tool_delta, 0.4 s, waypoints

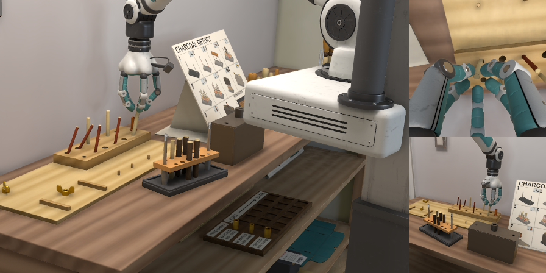R -155 464 1787, 0 100 -1, -100 0 -6, 23, tips 0 -19 147, 19 -6 147, 11 16 146, -11 16 147, -19 -6 146. Base. Camera 580, 2 29 96, 100 -6 0

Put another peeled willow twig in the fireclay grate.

R503509513500499500489t500506500i495501500m497496500r504495500l504501500 B500500500
